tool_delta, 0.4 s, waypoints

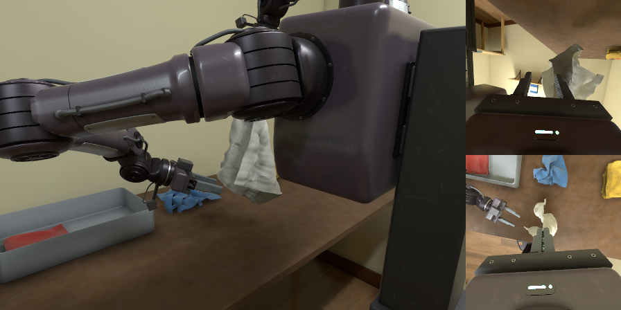R 55 10 890, -22 97 13, 52 0 85, 2. L -44 280 766, 89 34 30, -32 0 95, 48. Base. Camera 1271, 0 25 97, 100 -2 0

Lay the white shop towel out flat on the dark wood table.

R500500500500500500498 L497500507501496500500 B500500500
